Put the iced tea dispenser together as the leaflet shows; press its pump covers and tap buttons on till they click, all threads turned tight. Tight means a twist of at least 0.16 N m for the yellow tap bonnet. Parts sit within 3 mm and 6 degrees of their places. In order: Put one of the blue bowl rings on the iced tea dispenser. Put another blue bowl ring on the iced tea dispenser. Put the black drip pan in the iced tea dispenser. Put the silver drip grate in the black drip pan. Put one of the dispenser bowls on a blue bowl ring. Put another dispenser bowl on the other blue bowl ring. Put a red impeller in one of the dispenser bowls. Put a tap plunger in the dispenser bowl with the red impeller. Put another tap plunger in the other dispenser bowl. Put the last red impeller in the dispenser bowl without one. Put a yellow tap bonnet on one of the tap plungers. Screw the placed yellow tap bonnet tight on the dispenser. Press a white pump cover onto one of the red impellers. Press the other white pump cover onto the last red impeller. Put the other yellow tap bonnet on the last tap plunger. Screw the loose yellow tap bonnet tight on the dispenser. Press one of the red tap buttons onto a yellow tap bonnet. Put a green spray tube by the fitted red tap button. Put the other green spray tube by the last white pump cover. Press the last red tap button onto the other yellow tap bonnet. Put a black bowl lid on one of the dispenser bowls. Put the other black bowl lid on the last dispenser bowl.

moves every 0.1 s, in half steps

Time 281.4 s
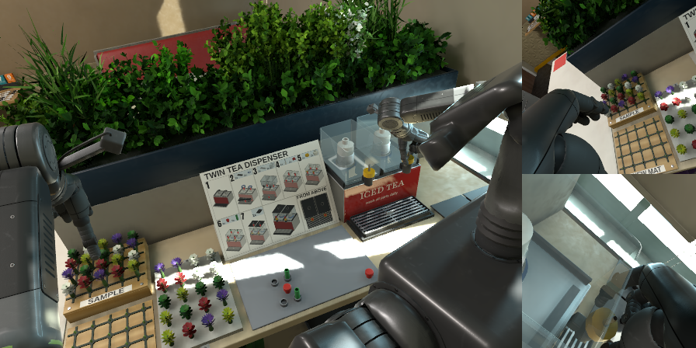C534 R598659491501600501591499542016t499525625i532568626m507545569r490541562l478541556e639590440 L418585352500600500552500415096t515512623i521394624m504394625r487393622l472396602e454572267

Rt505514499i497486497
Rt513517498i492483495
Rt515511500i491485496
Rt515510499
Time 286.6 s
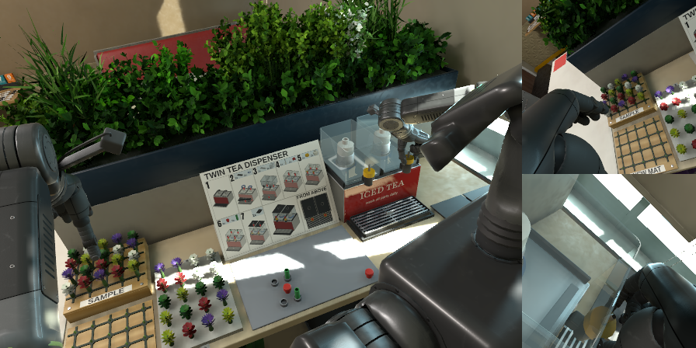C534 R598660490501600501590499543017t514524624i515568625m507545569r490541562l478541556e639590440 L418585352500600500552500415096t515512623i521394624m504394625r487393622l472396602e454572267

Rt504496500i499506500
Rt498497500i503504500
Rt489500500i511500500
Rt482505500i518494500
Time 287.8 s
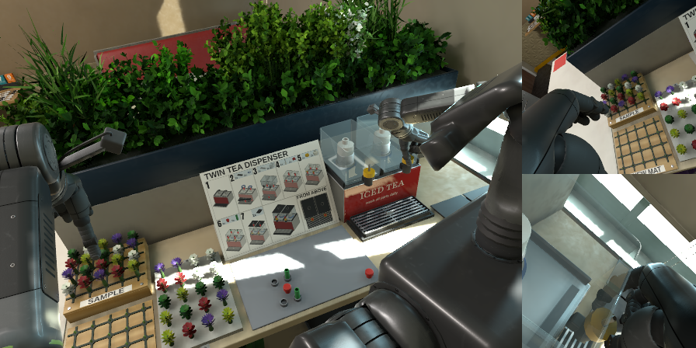C534 R598659491501600501591499542007t500531624i531563626m507545569r490541562l478541556e639590440 L418585352500600500552500415096t515512623i521394624m504394625r487393622l472396602e454572267

Rt517512497i491486494
Rt517514496i491486494
Rt517516495i492485494
Rt516517494i493484494
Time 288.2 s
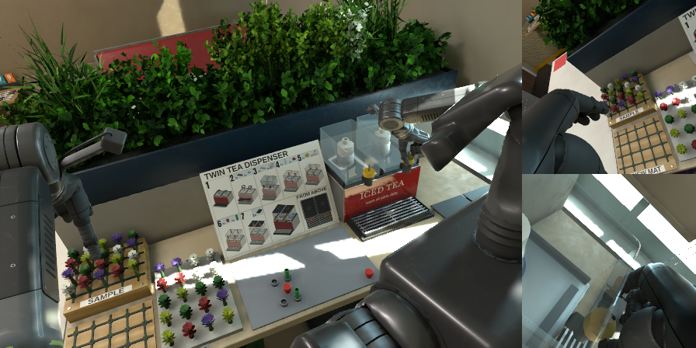C534 R599659490501600501591499542014t507527624i522566626m507545569r490541562l478541556e639590440 L418585352500600500552500415096t515512623i521394624m504394625r487393622l472396602e454572267

hold
Rt512519494
Rt505498500i498503500
R499498504t504495500i498506500
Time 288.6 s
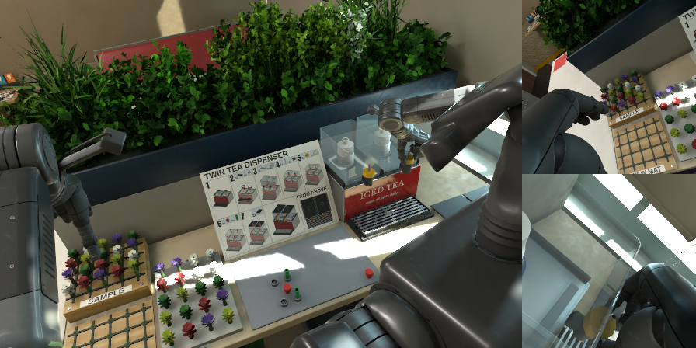C534 R598659490501600500590499543017t515524624i515568625m507545569r490541562l478541556e639590440 L418585352500600500552500415096t515512623i521394624m504394625r487393622l472396602e454572267

Rt501496500i500506500
Rt493499500i508502500
Rt484504500i515497500
Rt481508500i518492500
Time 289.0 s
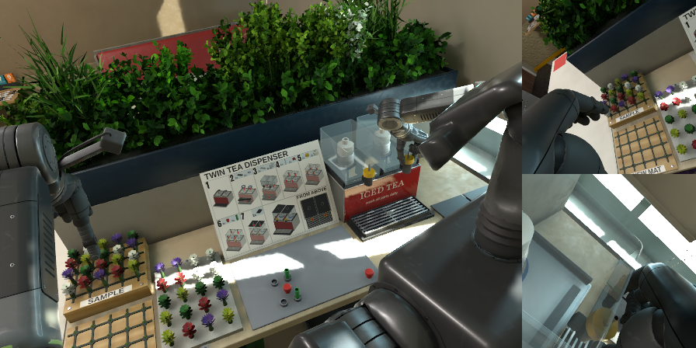C534 R598659491501600501590499543022t509521625i523572625m507545569r490541562l478541556e639590440 L418585353500600500552500415096t515512623i521394624m504394625r487393622l472396602e454572267

Rt487510500i512491500
Rt498512500i502489499
Rt509516499i494485497
R498500502t514517497i491482494
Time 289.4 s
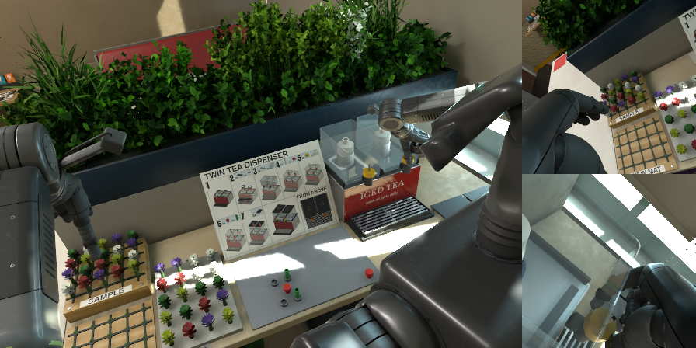C534 R599659490501600501591499542006t498533625i533563625m507545569r490541562l478541556e639590440 L418585352500600500552500415096t515512623i521394624m504394625r487393622l472396602e454572267

Rt516510499i492485495
Ri491486495
Rt516510498i490486494
Rt516512497i490486494
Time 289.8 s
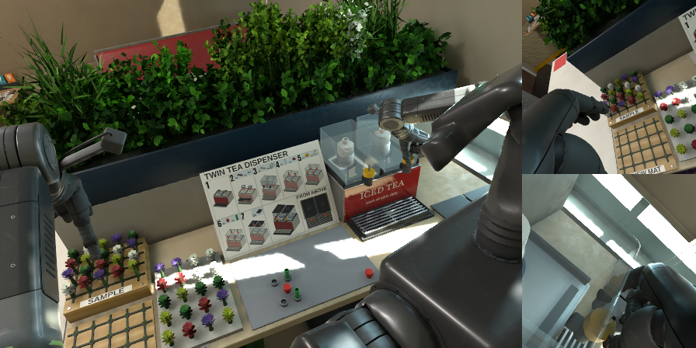C534 R599659490501600501591499542008t501530625i530563626m507545569r490541562l478541556e639590440 L418585352500600500552500415096t515512623i521394624m504394625r487393622l472396602e454572267

Rt516513496i490485494
Rt517515495i491485494
Rt517517495i493484494
Rt515518494i495483494
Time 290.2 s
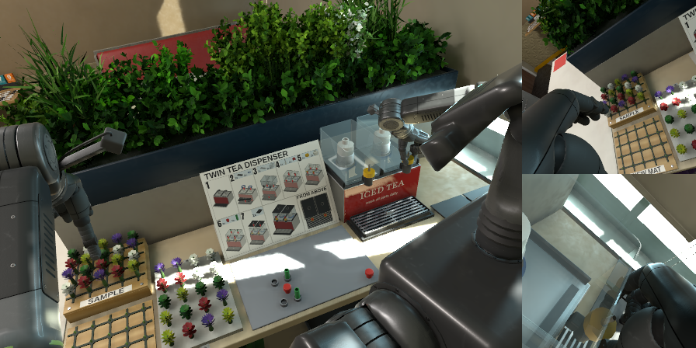C534 R599660490501600501591499542015t509525624i520567626m507545569r490541562l478541556e639590440 L418585352500600500552500415096t515512623i521394624m504394625r487393622l472396602e454572267

Rt513520494
Rt506499500i496502500
Rt504496499i499505500
Rt502496499i499506500
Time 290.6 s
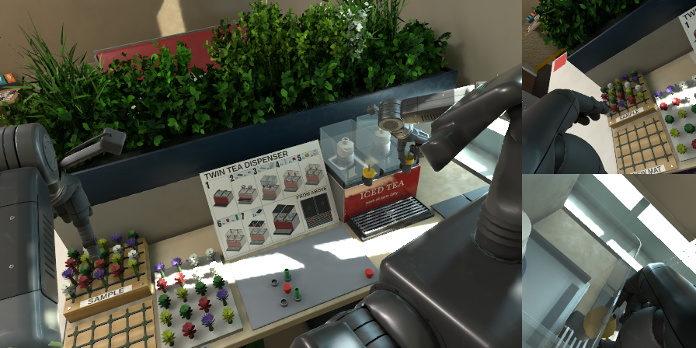C534 R598660490501600501590499543019t515522625i514570625m507545569r490541562l478541556e639590440 L418585352500600500552500415096t515512623i521394624m504394625r487393622l472396602e454572267

Rt496498500i505503500
Rt487502500i513499500
Rt481507500i518494500
Rt483509500i515492500
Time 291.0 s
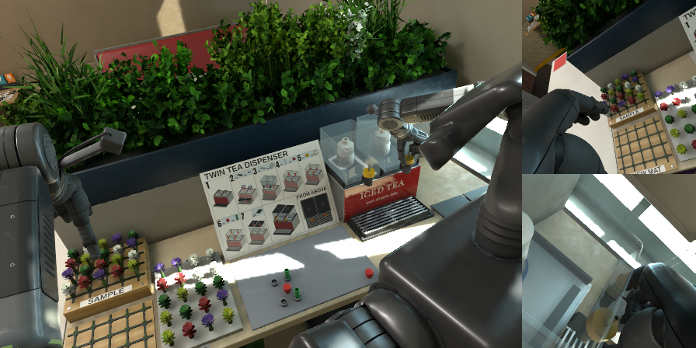C534 R598660491501600501590499543022t508521624i523572626m507545569r490541562l478541556e639590440 L418585353500600500552500415096t515512623i521394624m504394625r487393622l472396602e454572267

Rt493511500i506490499
Rt505514499i497486497
Rt513517498i491483495
Rt516510499
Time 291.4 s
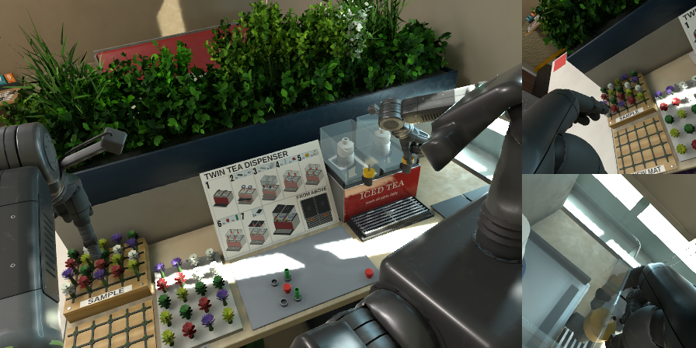C534 R599660491501600501591499542005t498533624i533562625m507545569r490541562l478541556e639590440 L418585352500600500552500415096t515512623i521394624m504394625r487393622l472396602e454572267

hold
Rt516510499i492486495
Rt516511497i491486494
Rt516512496i490486494
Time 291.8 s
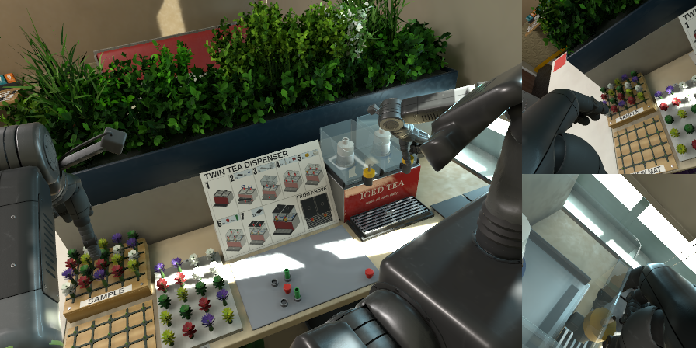C534 R599660490501600501591499542009t502530624i530564626m507545569r490541562l478541556e639590440 L418585352500600500552500415096t515512623i521394624m504394625r487393622l472396602e454572267

Rt517514495i491485494
Rt516516495i492484494
Rt516518494i494483494
hold
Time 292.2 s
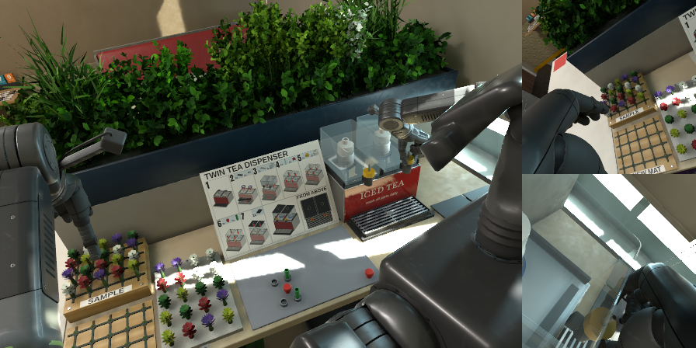C534 R599660490501600501591499543016t510525624i519567625m507545569r490541562l478541556e639590440 L418585352500600500552500415096t515512623i521394624m504394625r487393622l472396602e454572267

Rt507500500i496501500
Rt505498500i498504500
Rt503496500i498506500
Rt500497500i502504500
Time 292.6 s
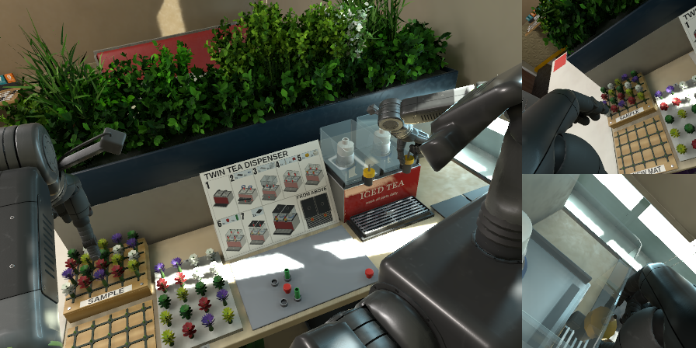C534 R598659491501600501590499543021t516522624i515571625m507545569r490541562l478541556e639590440 L418585352500600500552500415096t515512623i521394624m504394625r487393622l472396602e454572266

Rt490500500i509501500
R502500500t483505500i517496500
Rt481509500i517492500
Rt489510500i510491500
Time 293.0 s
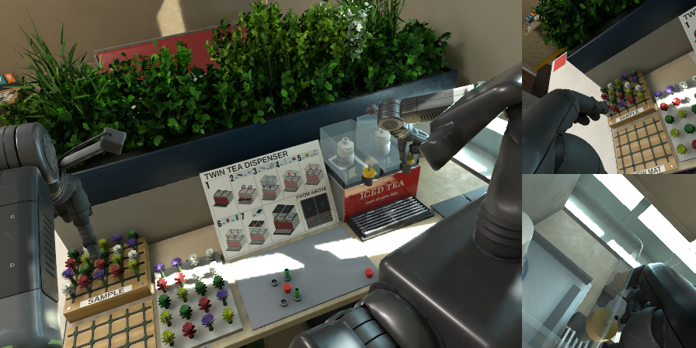C534 R598660491501600501591499543018t500524625i530569626m507545569r490541562l478541556e639590440 L418585352500600500552500415096t515512623i521394624m504394625r487393622l472396602e454572267

Rt501513499i501488498
Rt511517498i493484496
Rt514517497i490482494
Rt515510499i491485495
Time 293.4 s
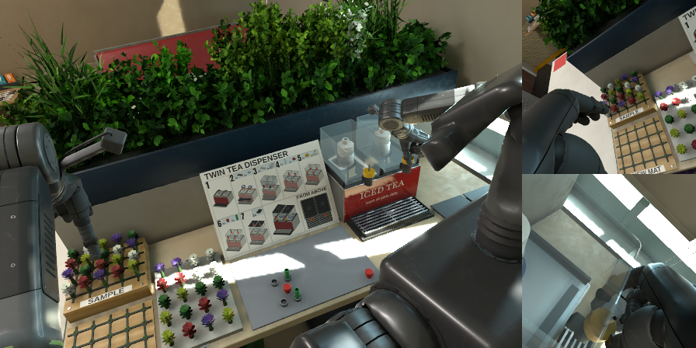C534 R599660491501600501591499542004t499534624i532562625m507545569r490541562l478541556e639590440 L418585352500600500552500415096t515512623i521394624m504394625r487393622l472396602e454572267

Ri492486495
Rt516510498i491486495
Rt517511497i491486494
Rt517512496i490486494
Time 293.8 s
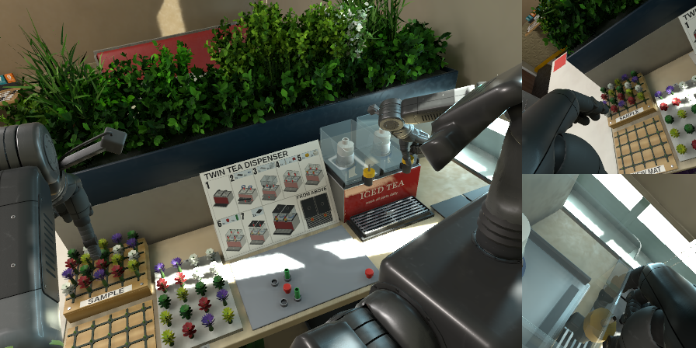C534 R599660490501600501591499542009t502530624i528564626m507545569r490541562l478541556e639590440 L418585352500600500552500415096t515512623i521394624m504394625r487393622l472396602e454572267

Rt517514495
Rt517516495i493484494
Rt515518494i495483494
Rt513520494
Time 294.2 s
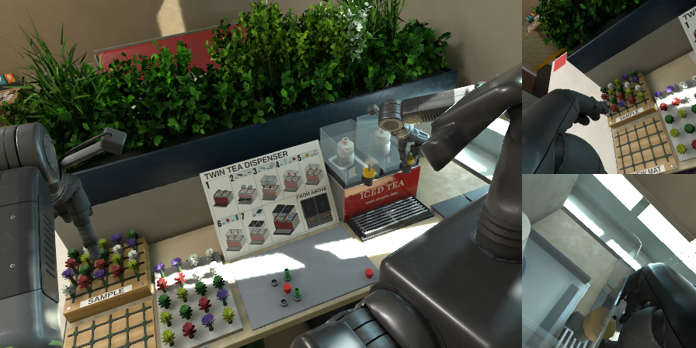C534 R599660490501600501591499542016t511524624i517567625m507545569r490541562l478541556e639590440 L418585352500600500552500415096t515512623i521394624m504394625r487393622l472396602e454572267

Rt507499500i497503500
Rt505496500i499506500
Rt502496500i500505500
Rt494498500i506503500
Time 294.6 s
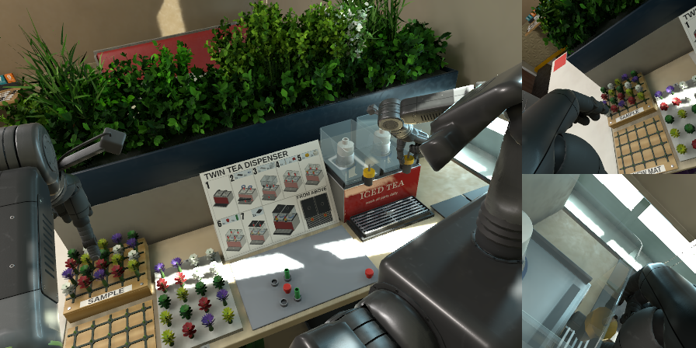C534 R598660491501600501590499543021t517521624i514571625m507545569r490541562l478541556e639590440 L418585352500600500552500415096t515512623i521394624m504394625r487393622l472396602e454572266

Rt485502500i514498500
Rt481508500i518493500
Rt486510500i514491500
Rt496512499i505489499
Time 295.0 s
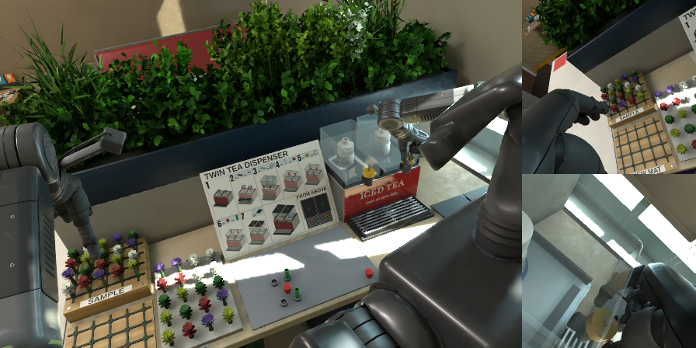C534 R598660491501600501591499542015t498526625i532567625m507545569r490541562l478541556e639590440 L418585352500600500552500415096t515512623i521394624m504394625r487393622l472396602e454572267

Rt507515499i496486497
Rt513517498i491483495
Rt515510500i491485496
Rt515510499
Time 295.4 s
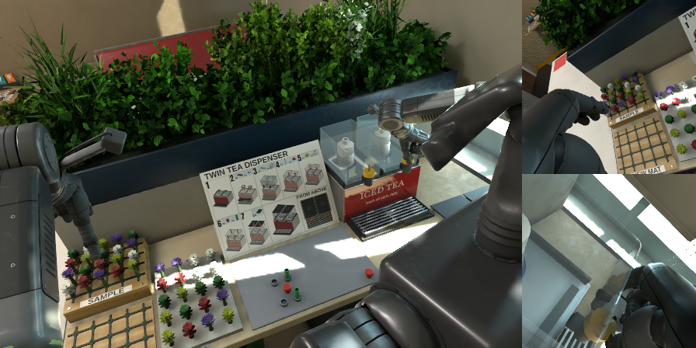C534 R599660491501600501591499542005t499533624i532562625m507545569r490541562l478541556e639590440 L418585352500600500552500415096t515512623i521394624m504394625r487393622l472396602e454572267

Rt516510498i491486495
Rt516511497i490486494
Rt517512496i490486493
Rt517514495i492485493
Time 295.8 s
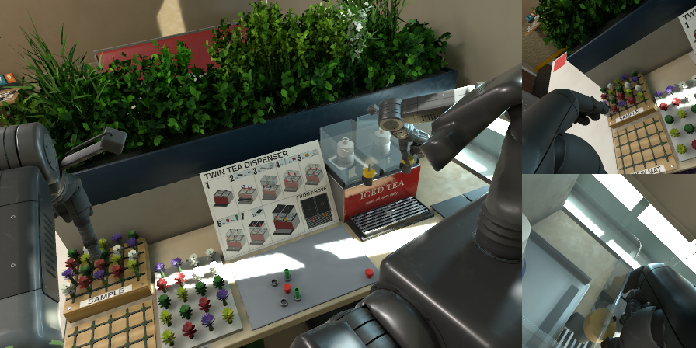C534 R599660491501600501591499542010t503529624i527564626m507545569r490541562l478541556e639590440 L418585352500600500552500415096t515512623i521394624m504394625r487393622l472396602e454572267

Rt516517495i493484494
Rt515518494
Rt514519494i497483495
Rt507499499i497502500
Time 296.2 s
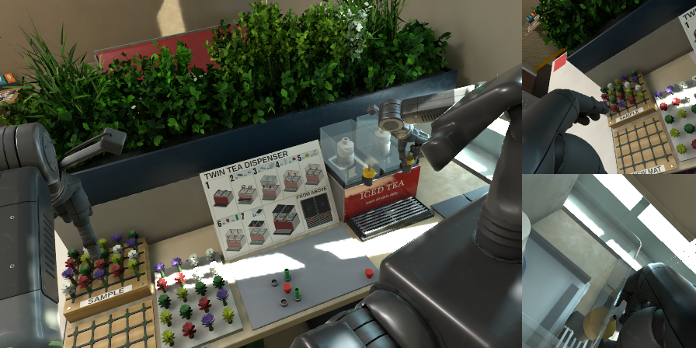C534 R599660490501600501591499542016t512525624i517567625m507545569r490541562l478541556e639590440 L418585352500600500552500415096t515512623i521394624m504394625r487393622l472396602e454572267

Rt505497500i497505500
Rt503496500i498506500
Rt498498500i503504500
Rt488501500i511500500
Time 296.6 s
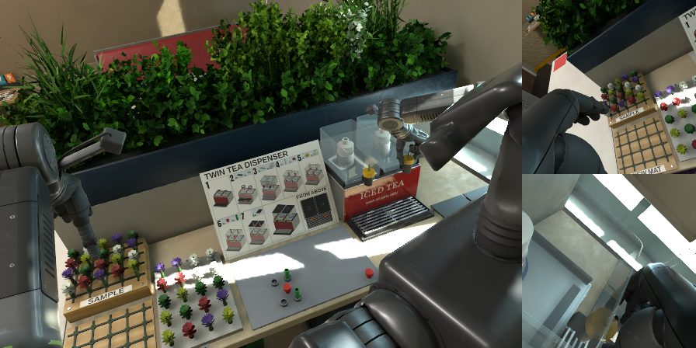C534 R598660491501600501590499543023t516521624i515573625m507545569r490541562l478541556e639590440 L418585352500600500552500415096t515512623i521394624m504394625r487393622l472396602e454572266

R502500500t482505500i518494500
Rt482509500i516491500
Rt491510500i508490500
Rt503514499i498487498
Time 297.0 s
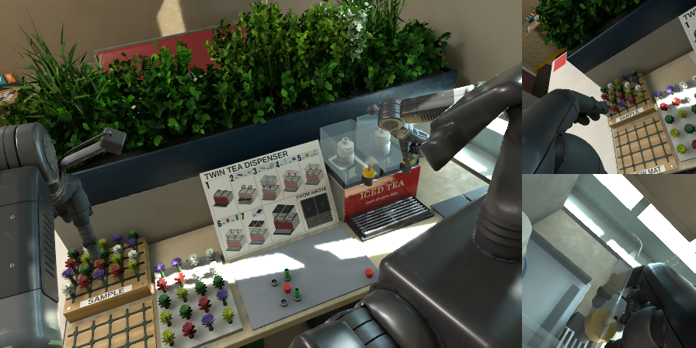C534 R599660490501600501591499542012t496528625i533565626m507545569r490541562l478541556e639590440 L418585352500600500552500415096t515512623i521394624m504394625r487393622l472396602e454572267

Rt512517498i492484495
Rt514516497i491483494
Rt516510499i492486495
Ri491487495
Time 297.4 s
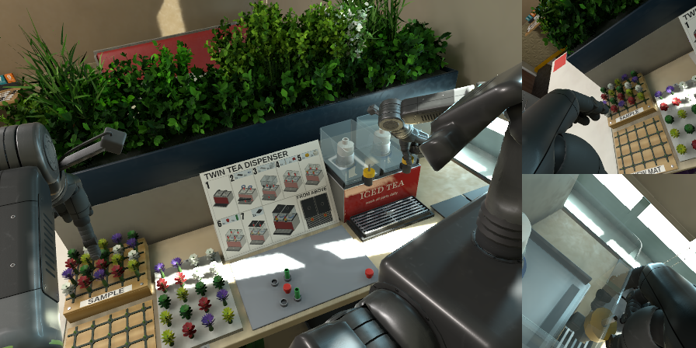C534 R599660491501600501591499542004t498533624i532562625m507545569r490541562l478541556e639590440 L418585352500600500552500415096t515512623i521394624m504394625r487393622l472396602e454572267

Rt517510498
Rt517512497i491486494
Rt517513496i492485494
Rt517515495i492485494
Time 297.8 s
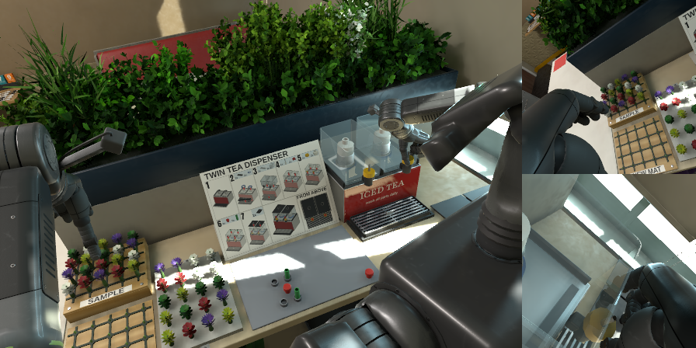C534 R599660490501600501591499542012t505528624i525565626m507545569r490541562l478541556e639590440 L418585352500600500552500415096t515512623i521394624m504394625r487393622l472396602e454572267

Rt516517494i493484494
Ri495483494
Rt512520494
Rt505498500i497504500
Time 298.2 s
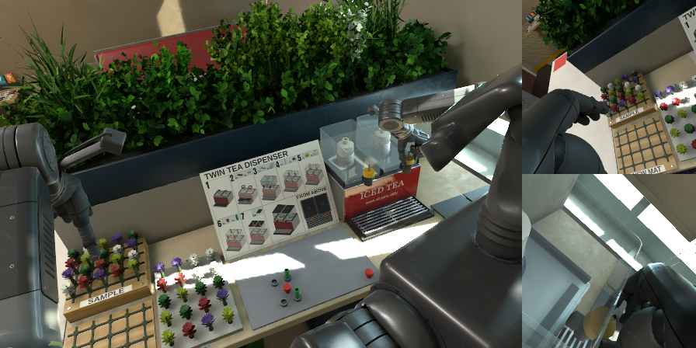C534 R599660490501600500590499543016t513524624i516567625m507545569r490541562l478541556e639590440 L418585352500600500552500415096t515512623i521394624m504394625r487393622l472396602e454572267

Rt504496500i498506500
Rt501496500i501506500
Rt493499500i508502500
Rt485503500i516497500
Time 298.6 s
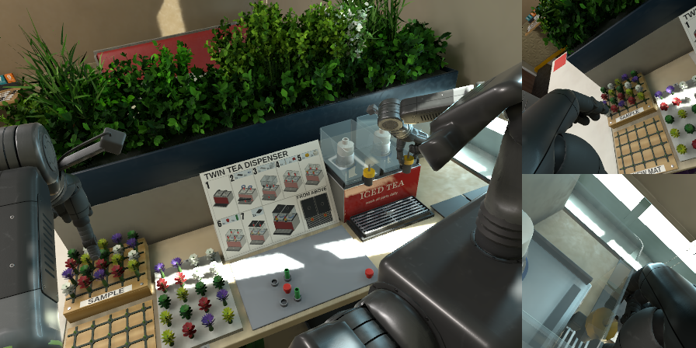C534 R598660491501600501590499543023t514520624i517573625m507545569r490541562l478541556e639590440 L418585352500600500552500415096t515512623i521394624m504394625r487393622l472396602e454572266

Rt481508500i518492500
Rt487510500i512491500
Rt498512500i502489499
Rt509516499i494485497
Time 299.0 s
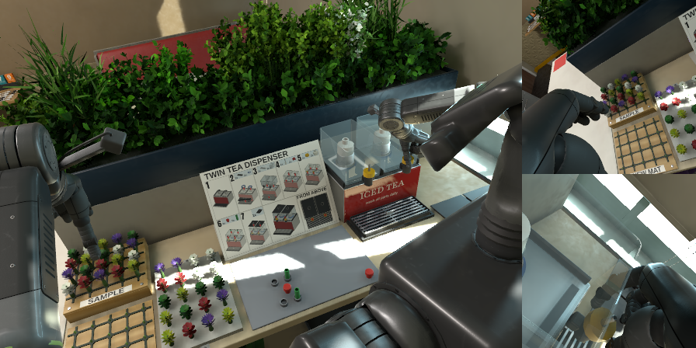C534 R599660490501600501591499542009t497530625i534563626m507545569r490541562l478541556e639590440 L418585352500600500552500415096t515512623i521394624m504394625r487393622l472396602e454572267

Rt514517497i490482494
Rt515511499i491486495
Rt516510499
Rt516510498i491487494
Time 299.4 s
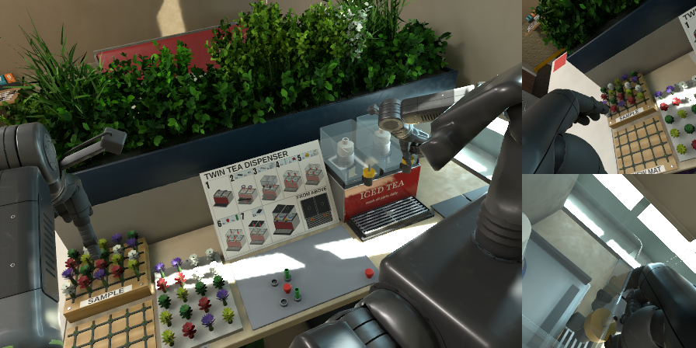C534 R599660491501600501591499542007t499531624i531562626m507545569r490541562l478541556e639590440 L418585352500600500552500415096t515512623i521394624m504394625r487393622l472396602e454572267

Rt517512497i491486494
Rt517513496i491486494
Rt517515495i492485494
Rt516517494i493484494
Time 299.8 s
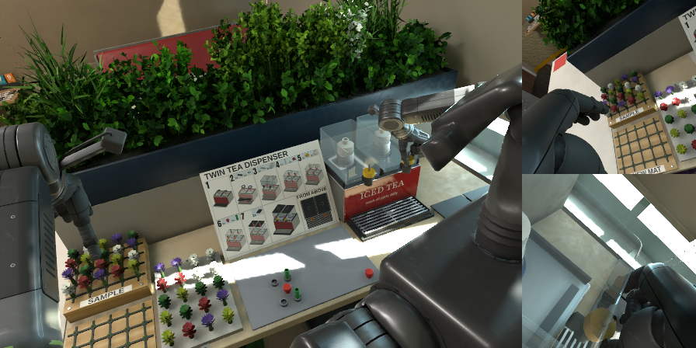C534 R599660490501600501591499542014t506526624i523566626m507545569r490541562l478541556e639590440 L418585352500600500552500415096t515512623i521394624m504394625r487393622l472396602e454572267

Rt515519494i495483494
hold
Rt506500500i497503500
Rt505497499i498506500
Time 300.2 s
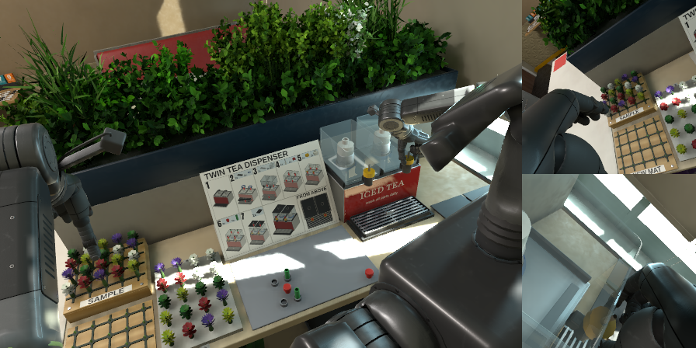C534 R598660490501600500590499543017t514524624i516567625m507545569r490541562l478541556e639590440 L418585352500600500552500415096t515512623i521394624m504394625r487393622l472396602e454572267

R499498504t503496500
Rt497498500i505503500
Rt487501500i513499500
Rt481507500i518494500
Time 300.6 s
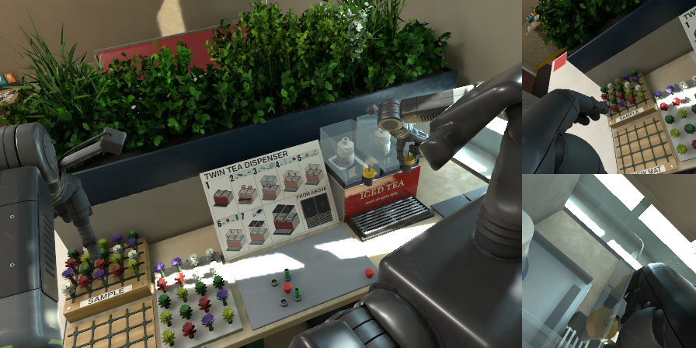C534 R598660491501600501590499543023t512521624i520572625m507545569r490541562l478541556e639590440 L418585353500600500552500415096t515512623i521394624m504394625r487393622l472396602e454572267

Rt483509500i515492500
Rt493511500i506490500
Rt505514499i497486498
Rt513517498i491483495
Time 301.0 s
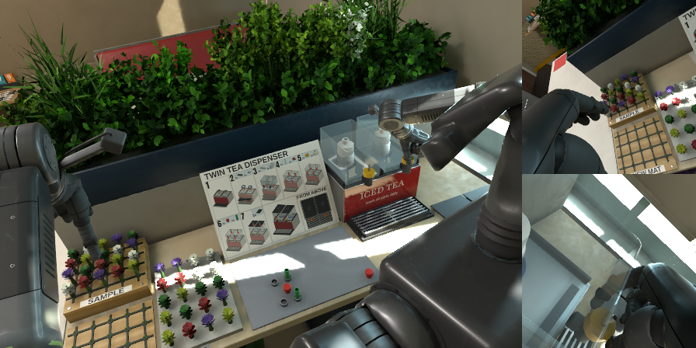C534 R599660490501600501591499542009t497530625i534564626m507545569r490541562l478541556e639590440 L418585352500600500552500415096t515512623i521394624m504394625r487393622l472396602e454572267

Rt516511499i491485495
Ri491486495
Rt516510499i491486495
Rt516511497i491486494
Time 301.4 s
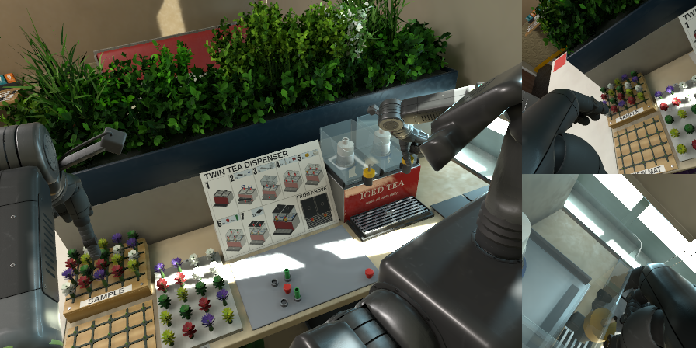C534 R599660490501600501591499542008t501531625i531563626m507545569r490541562l478541556e639590440 L418585352500600500552500415096t515512623i521394624m504394625r487393622l472396602e454572267

Rt516513496i490486494
Rt517514495i491485493
Rt516516495i492484494
Rt515519494i494483494
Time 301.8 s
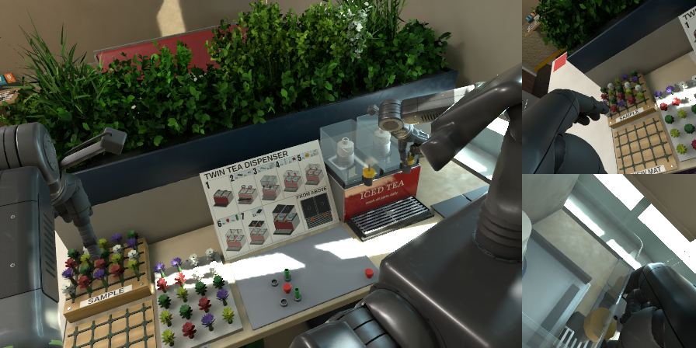C534 R598660490501600501591499543015t508525624i521567626m507545569r490541562l478541556e639590440 L418585352500600500552500415096t515512623i521394624m504394625r487393622l472396602e454572267

Rt513520494
Rt507500500i496501500
Rt504498499i499504500
Rt503496499i499506500
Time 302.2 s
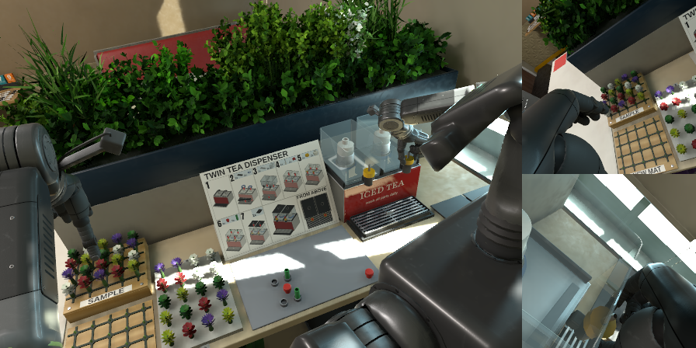C534 R598660490501600501590499543019t515522625i514569625m507545569r490541562l478541556e639590440 L418585352500600500552500415096t515512623i521394624m504394625r487393622l472396602e454572267

Rt499497500i502504500
Rt491500500i510501500
R502500500t483505500i517495500
Rt481509500i517491500
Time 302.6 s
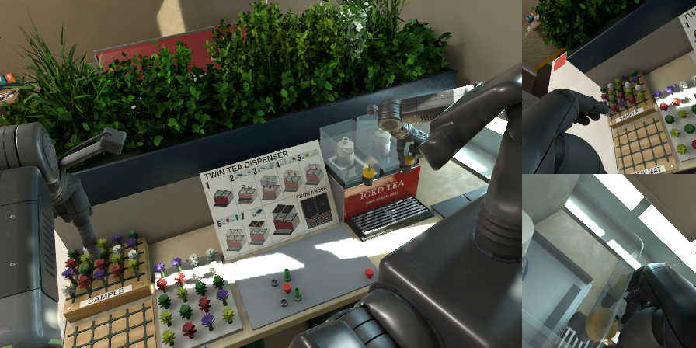C534 R598660491501600501590499543022t508521624i524572626m507545569r490541562l478541556e639590440 L418585353500600500552500415096t515512623i521394624m504394625r487393622l472396602e454572267

Rt488510500i510491500
Rt500513500i500488499
Rt511517499i493484496
Rt514517498i490482494
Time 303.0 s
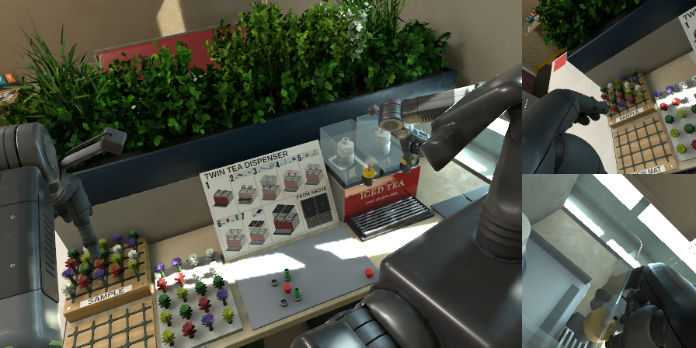C534 R599660491501600501591499542005t498533625i533562626m507545569r490541562l478541556e639591440 L418585352500600500552500415096t515512623i521394624m504394625r487393622l472396602e454572267

Rt515510499i491486495
Rt516510499
Rt517510498i491486494
Rt517511497i491486494
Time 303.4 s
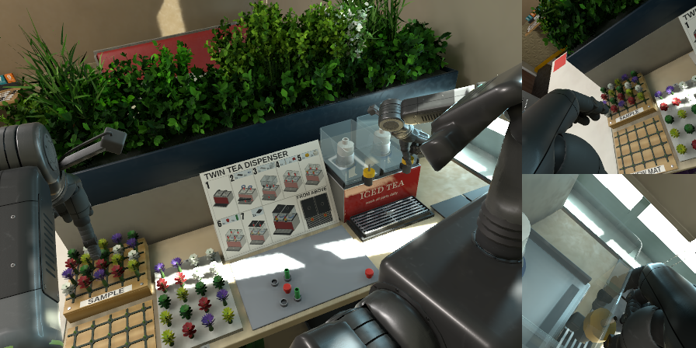C534 R599660491501600501591499542007t500532624i531563626m507545569r490541562l478541556e639591440 L418585352500600500552500415096t515512623i521394624m504394625r487393622l472396602e454572267

Rt517513495i490485493
Rt517515495i491485494
Rt517517495i493484494
Ri496483494
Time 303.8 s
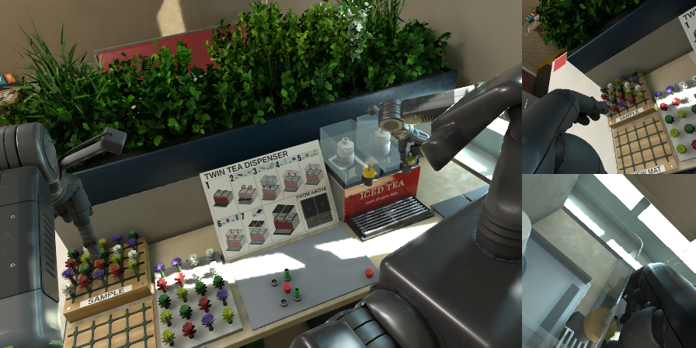C534 R599660490501600501591499542015t508525624i519567625m507545569r490541562l478541556e639591440 L418585352500600500552500415096t515512623i521394624m504394625r487393622l472396602e454572267

Rt513520494
Rt506499499i497502500
Rt504496499i498505500
Rt502496499i500505500
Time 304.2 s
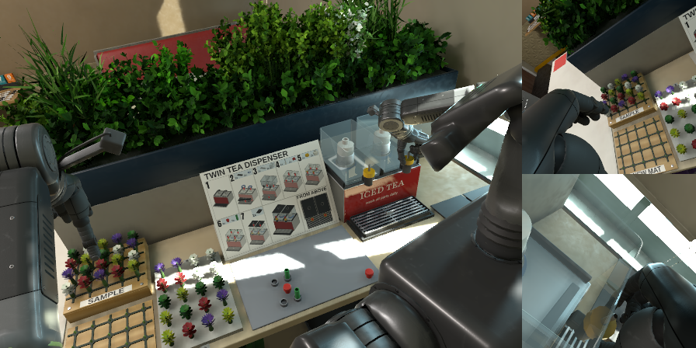C534 R598660490501600501590499543020t515522624i514570625m507545569r490541562l478541556e639591440 L418585352500600500552500415096t515512623i521394624m504394625r487393622l472396602e454572267

Rt495498500i507503500
Rt485503500i514498500
Rt481508500i518493500
Rt485510500i513491500
